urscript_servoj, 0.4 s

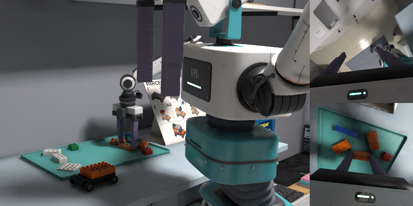R joints 64 116 -93 106 94 -62 134, 200 -601 23, 0 0 -100, -57 82 0, 62. L joints -6 133 24 82 132 -107 10, 372 427 428, 0 0 -100, 0 -100 0, 128. Torso joints 389. Base. Camera 537 1010 507, -26 -95 -18, -96 27 2
servoj([1.1196, 2.0200, -1.6238, 1.8491, 1.6356, -1.0780, 2.3445]) # right
rq_move(131) # right
servoj([-0.1024, 2.3202, 0.4124, 1.4326, 2.3091, -1.8634, 0.1799]) # left
rq_move(0) # left
set_torso([0.389])
set_base([0.000, 0.000, 0.0000])

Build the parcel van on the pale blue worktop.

servoj([1.1490, 2.0819, -1.4259, 1.9282, 1.6893, -1.2890, 2.2531]) # right
rq_move(151) # right
servoj([-0.1049, 2.3248, 0.4147, 1.4248, 2.3115, -1.8673, 0.1772]) # left
set_torso([0.387])
